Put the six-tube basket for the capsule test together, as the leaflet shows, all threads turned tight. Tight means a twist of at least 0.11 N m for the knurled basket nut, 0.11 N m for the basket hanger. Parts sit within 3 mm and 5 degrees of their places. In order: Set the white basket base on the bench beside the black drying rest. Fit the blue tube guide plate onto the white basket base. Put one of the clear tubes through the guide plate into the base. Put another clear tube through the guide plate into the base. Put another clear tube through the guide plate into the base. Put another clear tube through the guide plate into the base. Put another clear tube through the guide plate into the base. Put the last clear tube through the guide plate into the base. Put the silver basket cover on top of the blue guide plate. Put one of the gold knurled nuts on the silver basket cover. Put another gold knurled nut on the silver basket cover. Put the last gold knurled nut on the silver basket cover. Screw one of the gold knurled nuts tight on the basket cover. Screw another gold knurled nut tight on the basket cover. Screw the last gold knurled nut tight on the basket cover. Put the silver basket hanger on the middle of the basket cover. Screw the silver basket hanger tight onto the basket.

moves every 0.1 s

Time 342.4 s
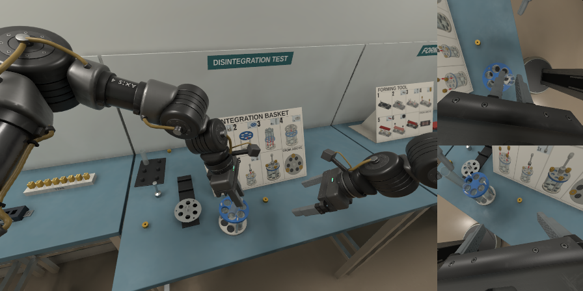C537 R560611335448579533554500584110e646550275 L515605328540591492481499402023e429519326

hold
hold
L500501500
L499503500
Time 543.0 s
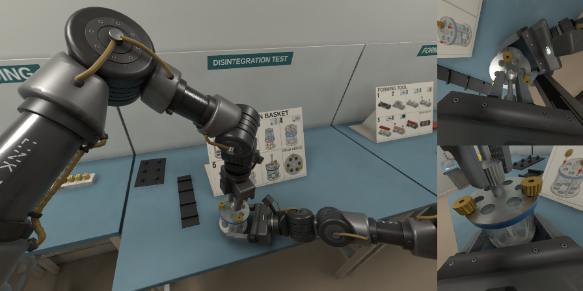C537 R510642335412539529531500595095e625591291 L512620335500600500533500406024e462514319

L499500500500566500500
L499500500500566500500e498502502
L499500500500566500500e498503503
L500500500500566500500
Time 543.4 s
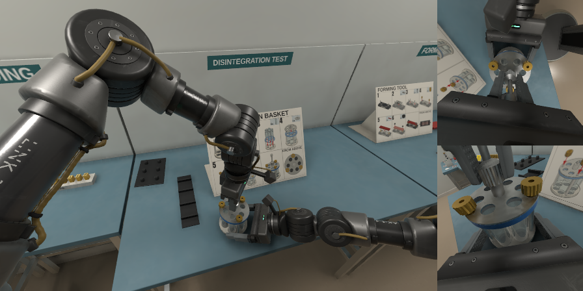C537 R510642335412539529531500595095e624591291 L512620335500600500448500415024e461514320

L499500500500566500500e499501500
L499500500500566500500
L499500500500566500500
L499500500500562500500
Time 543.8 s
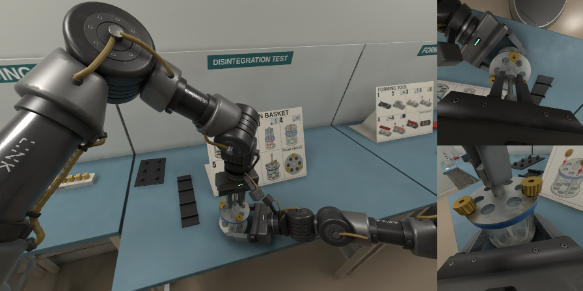C537 R510642335413539529531500595095e625591291 L512619335500600500401500486024e462513319

L499500500500541500500
L500500500500519501500
hold
L499500500500500500500
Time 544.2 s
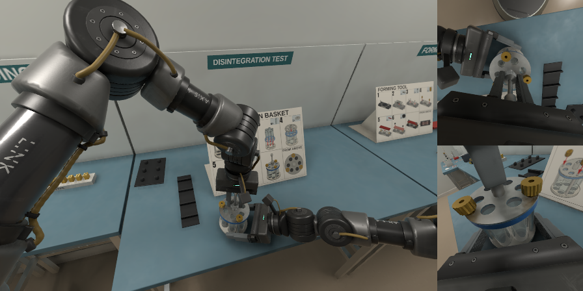C537 R510642335412539529531500595095e625591291 L512619335500600500401500513024e464511317

hold
hold
L499500500500475500510
L499500500500451500500
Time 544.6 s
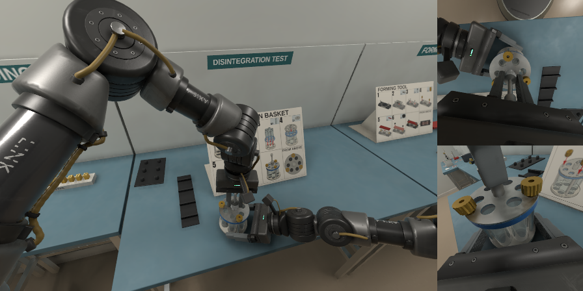C537 R510642335412539529531500595095e624591291 L512619335500600500400500493025e463511318

L499500500500436500500
L500500499500434500500
L501500500500434500500
L501500500500435500500
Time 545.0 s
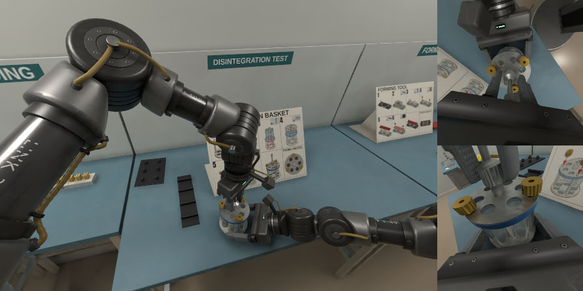C537 R510642335412539529531500595095e625591291 L512619335500600500433500425034e460517322

L500500500500435500500
L500500500500434500500
L500500499500434500500e495513507
L500500500500435500500
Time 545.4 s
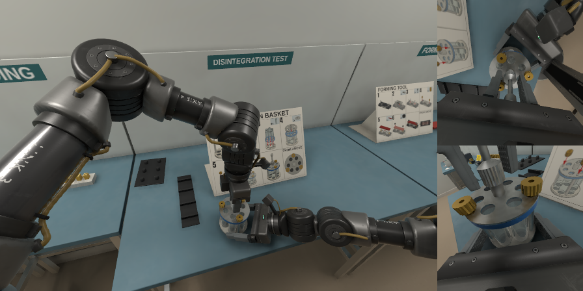C537 R510642335412539529531500595095e625591291 L512620335500600500526500403034e457523325

L500499500500434500500
L500500500500434500500
L500500500500434500500
L500500500500435500500e499506502
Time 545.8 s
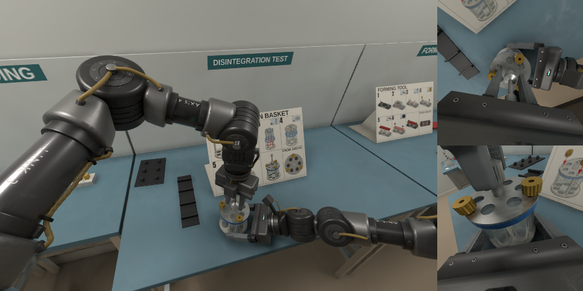C537 R510642335412539529531500595095e625591291 L512620335500600500591500459034e455529327

L500500500500434500500e501500500
L500500499500434501500e502499499
L500500499500434501500e501501500
L500500500500434500500e500501500
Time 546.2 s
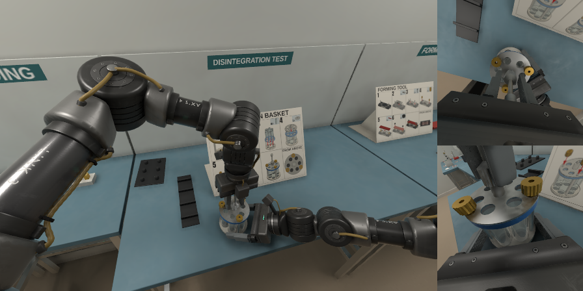C537 R510642335412539529531500595095e625591291 L512620335500600500594500534034e455529327

L500500500500434500500e501497499
L500500500500434500500e500499500
L500500500500434500500e500499500
L500500500500434500500
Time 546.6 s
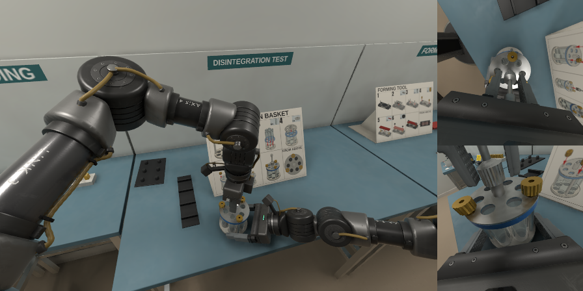C537 R510643335412539529531500595095e624591291 L512620335500600500522500598034e455529327

L499500500500434500500e499500500
L500500500500434500500e500500500
L500499500500434500500e501495498
L500500499500442500466
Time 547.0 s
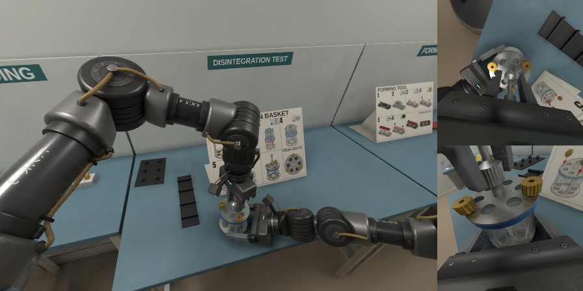C537 R510642335412539529531500595095e625591291 L512620335500600500447500585034e455529327

L500500500500484500500e500497499
L500500500500529500500
L500500500500558500500e504485494
L499500499500565500500
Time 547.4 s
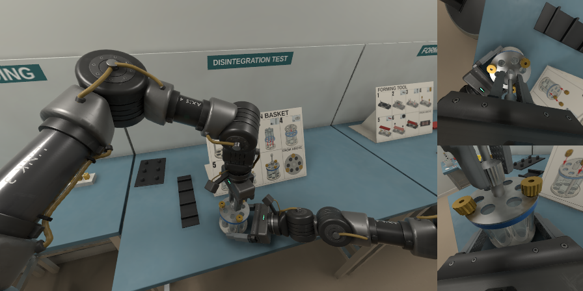C537 R510642335412539529531500595095e625591291 L512620335500600500471500596024e456526327

L499500500500567500500
L499500500500566500500e506485493
L499500500500566500500
L499500500500566500500
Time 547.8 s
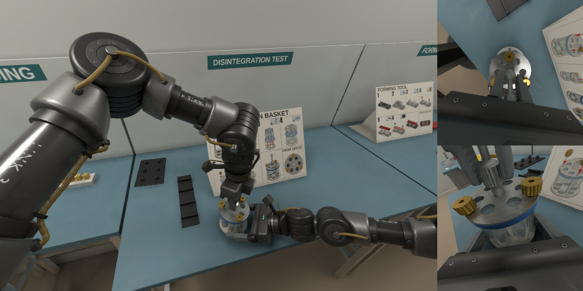C537 R510642335413539529531500595095e625591291 L512620335500600500556500583024e457521324

L499500500500566500500e508485491
L499500500500566500500
L499500500501566500500
L499500501501565500500e505493495
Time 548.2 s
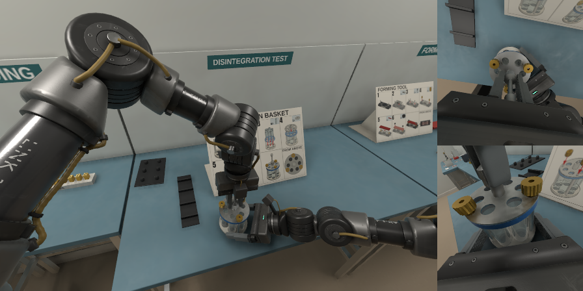C537 R510642335413539529531500595095e624591291 L512620335500600500600500509024e460515321

L499500501500566500500
L499500501500566500500e501499500
L500500501500566500500e499501501
L500500500500565500500e499501501
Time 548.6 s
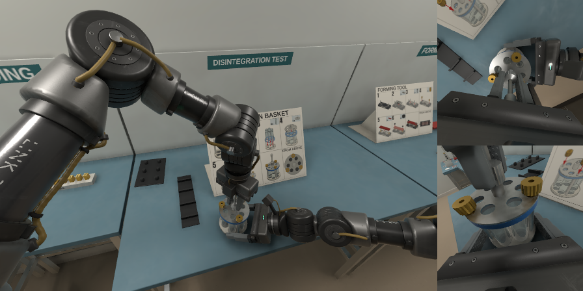C537 R510642335412539529531500595095e624591291 L512620335500600500570500428024e461515320

L500500500500565500500e499500500
L500500500500566500500
L500500500500566500500e499501501
L500500500500566499500
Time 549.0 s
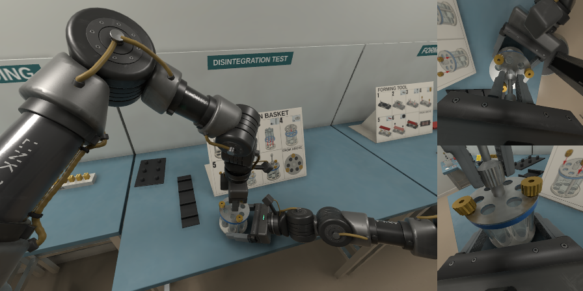C537 R510642335412539529531500595095e624591291 L512620335500600500489500401024e462514320

L500500500500566499500e498502502
L500500500500566500500e499501501
L500500500500566500500e500501500
L500500500500566500500
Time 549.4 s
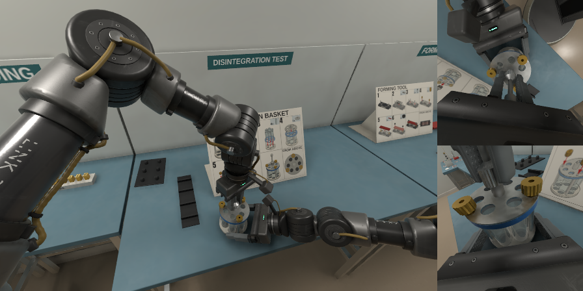C537 R510642335413539529531500595095e625591291 L512620335500600500416500446024e461514320

L500500499500566500500
L500500499500562500500
L500500499500541500500
L499500499500519500500
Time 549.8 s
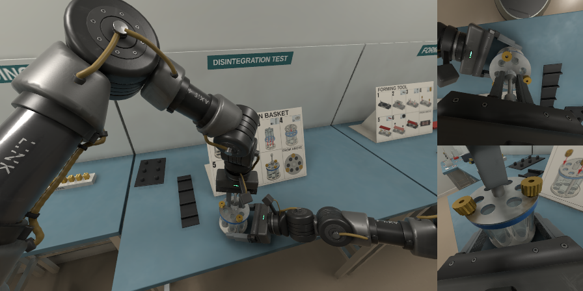C537 R510642335413539529531500595095e625591291 L512620335500600500401500511024e464511317

hold
hold
hold
L499500499500475500510
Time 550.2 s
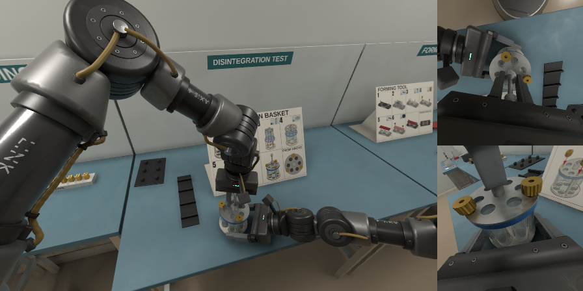C537 R510642335413539529531500595095e625591291 L512620335500600500401500512024e464511317

L499500499500450500500
L500500500500435500500
L500500500500434500500
L500500500500435500500
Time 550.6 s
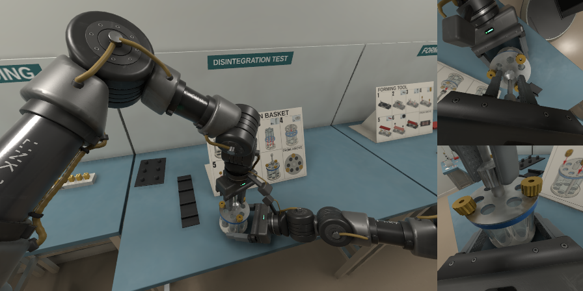C537 R510642335412539529531500595095e625591291 L512620335500600500424500435034e461515320

L500500500500435500500
L500499500500435500500e494512507
L500499500500435500500
L500500500500435500500
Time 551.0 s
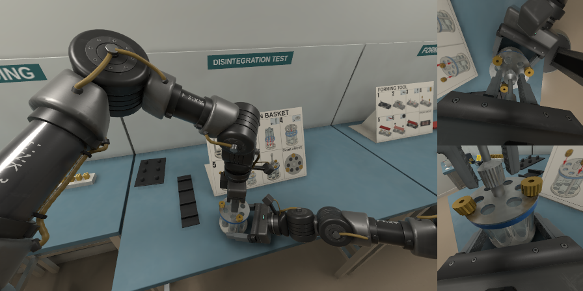C537 R510642335412539529531500595095e625591291 L512619335500600500502500400034e458520323

L500501500500435500500
L500500500500435500500
L500500500500435500500e496513506
L500500500500435500500
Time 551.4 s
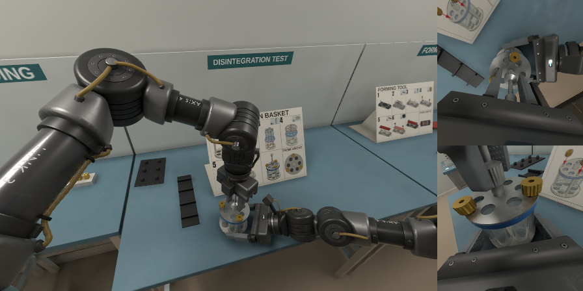C537 R510642335412539529531500595095e625591291 L512620335500600500578500437034e456526326

L500500500500435500500
L500500499500435500500e499505502
L500500500500435500500e501501500
L500500499500435501500e501498499
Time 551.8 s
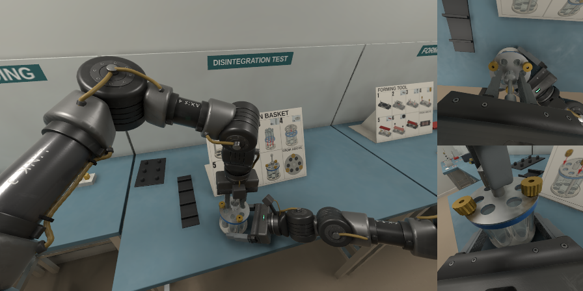C537 R510642335412539529531500595095e625591291 L512620335500600500600500509034e455529327

L500500499500435500500e500501500
L500500500500435500500e500499500
L499500500500435500500e500499500
L499500500499436500500e500500500
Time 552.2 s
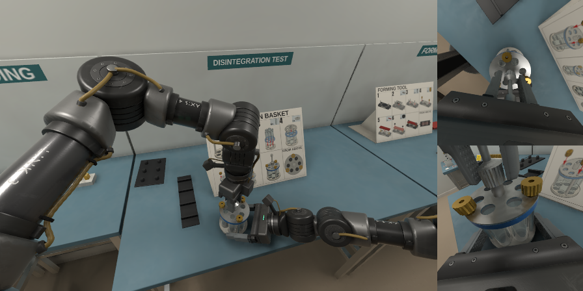C537 R510643335412539529531500595095e625591291 L512620335500600500548500588034e455529327

L500500500500436500500e502499499
L500499500500434500500
L500499500500435500500e501500500
L500500500499435500500
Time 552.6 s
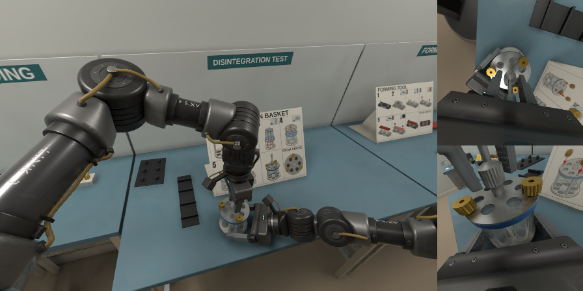C537 R510642335412539529531500595095e625591291 L512620335500600500464500593034e455530328

L500500500500443500466e500504501
L500501499500481500500
L500500500500524500500
L500500500500552500500
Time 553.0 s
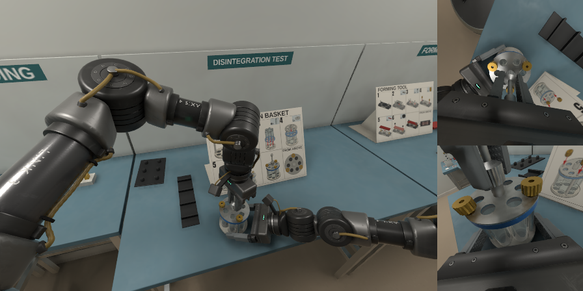C537 R510642335413539529531500595095e625591291 L512620335500600500454500589024e455530328

L500500500500559500500e504486495
L500500500500560500500
L500500500500560500500
L500500500500559500500e505487494
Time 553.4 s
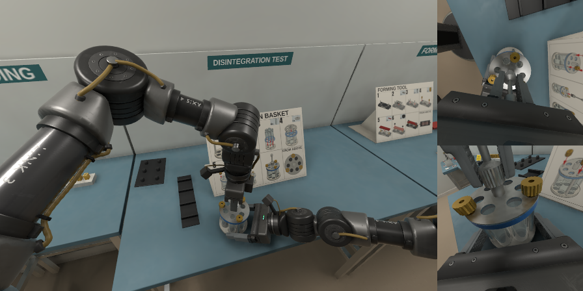C537 R510642335413539529531500595095e625591291 L512620335500600500531500595024e456525326

L500500500500559500500
L500500500500560500500
L500500500500560500500e506485492
L500500500500559500500
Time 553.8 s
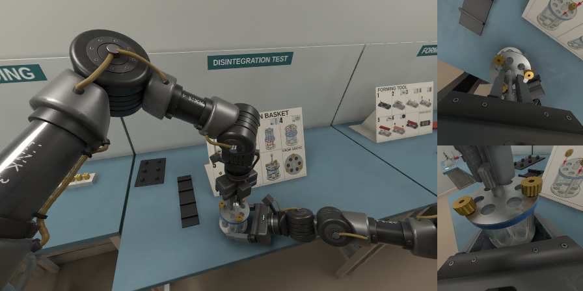C537 R510642335413539529531500595095e625591291 L512620335500600500585500552024e458520323

L500500500500559500500
L499500500500559500500
L499500500500556500500
L499500500500537500500
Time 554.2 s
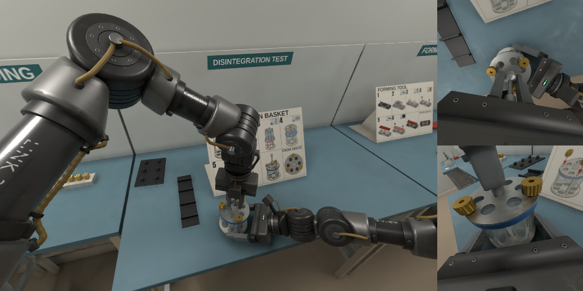C537 R510642335413539529531500595095e624591291 L512620335500600500595500470024e461515321

L499500500500517500500
hold
hold
hold
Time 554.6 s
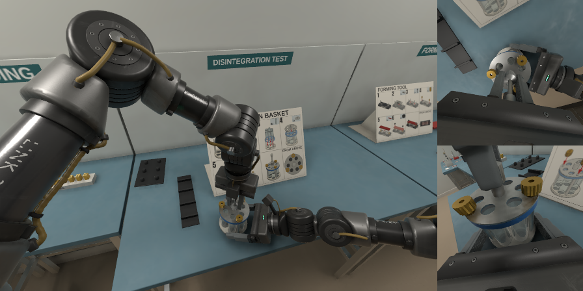C537 R510642335413539529531500595095e624591291 L512620335500600500593500463024e461515320

L499500500500510500500e499501501
L499500500500520500500
L499500500500527500500
L499500500500528500500e501498499
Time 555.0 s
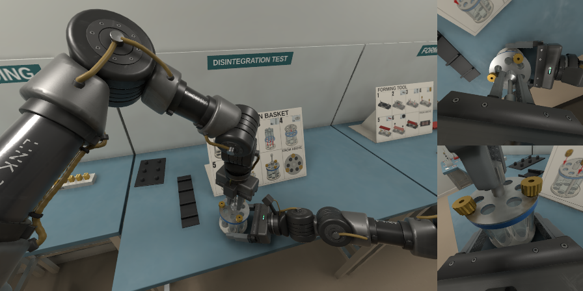C537 R510642335413539529531500595095e624591291 L512620335500600500580500440024e461514320

L499500500500528500500e498503502
L499500500500529500500
L499500500500529500500
L499500500500528500500
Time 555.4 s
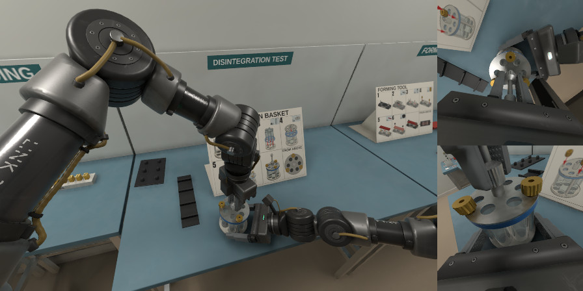C537 R510642335413539529531500595095e625591291 L512620335500600500552500415024e461514320

L499500500500528500500e498503502
L499500500500528500500
L499500500500528500500
L499500500500500500500
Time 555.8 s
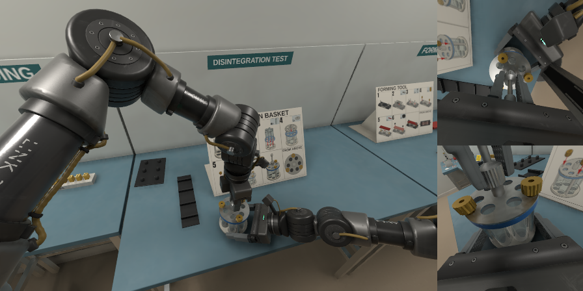C537 R510642335413539529531500595095e625591291 L512620335500600500519500402024e461514320

hold
hold
hold
hold
L500500500500500500500
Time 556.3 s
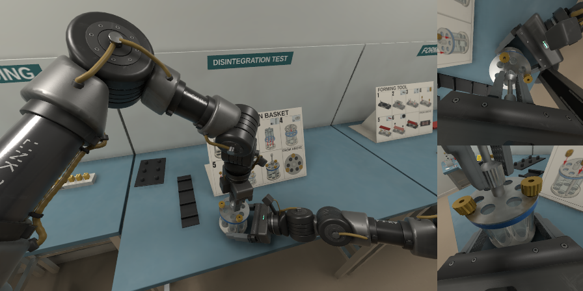C537 R510642335412539528531500595095e624591291 L512620335500600500530500405024e461515320

L500500500500506500500
L500500500500511500500
L500500500500511500500
hold
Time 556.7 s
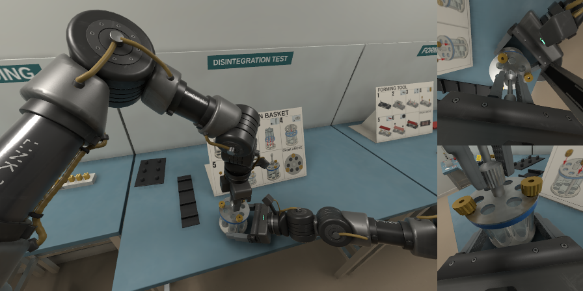C537 R510642335412539529531500595095e625591291 L512620335500600500520500402024e461515320

hold
hold
L500500500500500500513
hold
hold
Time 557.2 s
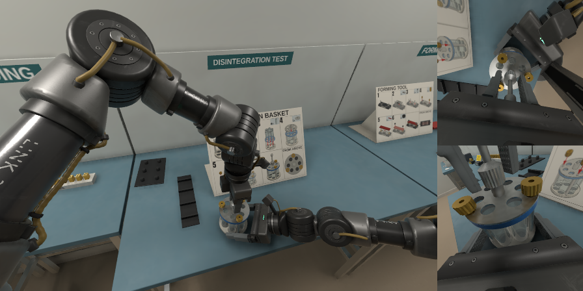C537 R510642335412539529531500595095e625591291 L512620335500600500520500402037e461515320

hold
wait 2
R500500500500500500515 L500492500500500500523
R501500499 L500482500
R507499498 L499466500
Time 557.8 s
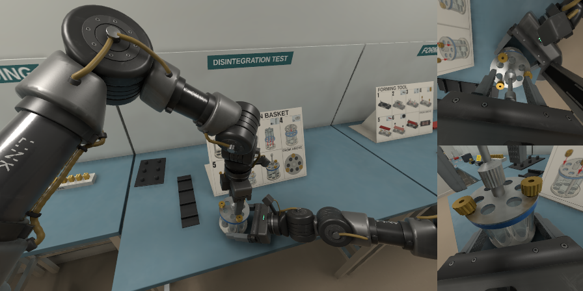C537 R510642335412539529531500595096e625591291 L512617335500600500520500402060e461513319

R516498495 L499454499
R530496490 L498446498e490464480
R542493485 L494446496e487464478
R546486484 L479459490
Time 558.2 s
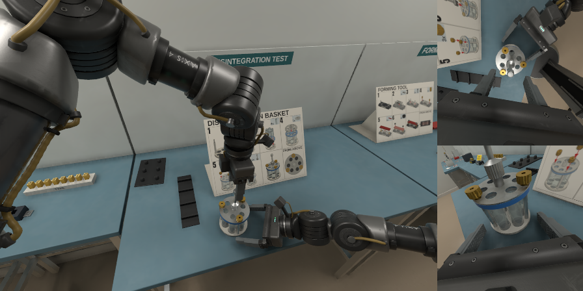C537 R521641332413539529531500595110e633588284 L511598334500600500520500402060e457500312

R541479486 L466475485
R529478491 L465489486
R516482495 L473496490
R507490498 L487499495
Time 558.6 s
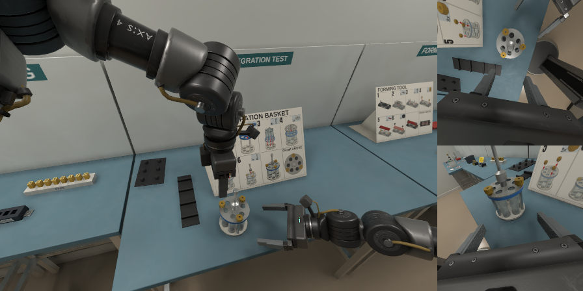C537 R533634328413539529531500595110e643581275 L500591330500600501520500402060e444493310

R504496499 L496500498
hold
hold
hold
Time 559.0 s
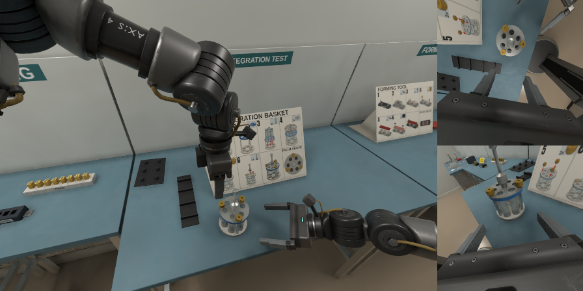C537 R534632327412539529531500595110e643580274 L498591329500600500520500402060e443493309

hold
L500500500
R499500500
hold
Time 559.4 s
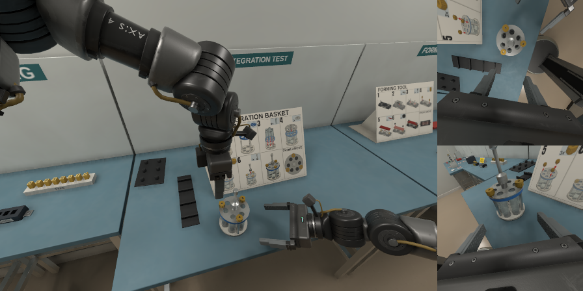C537 R534632327412539529531500595110e643580274 L498591329500600500520500402060e443493309

hold
hold
hold
hold
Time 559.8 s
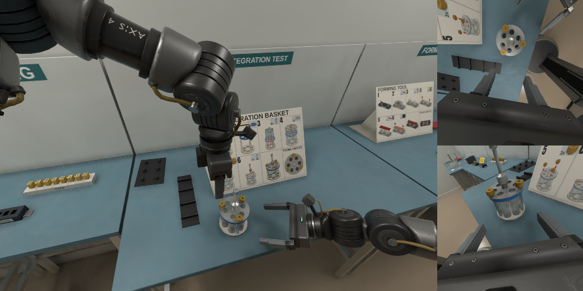C537 R534632327412539529531500595110e643580275 L498591329500600500520500402060e443493309

hold
hold
R500500500
hold
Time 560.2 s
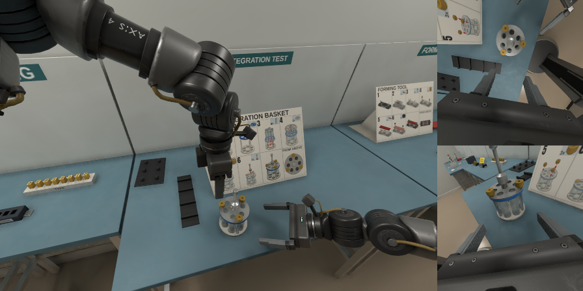C537 R534632327412539529531500595110e643580275 L498591329500600500520500402060e443493309

hold
hold
hold
hold
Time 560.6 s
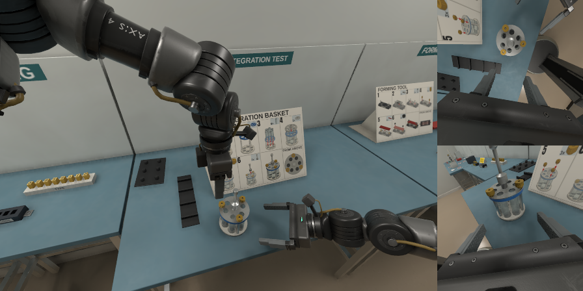C537 R534632327412539529531500595110e643580275 L498591329500600500520500402060e443493309

done
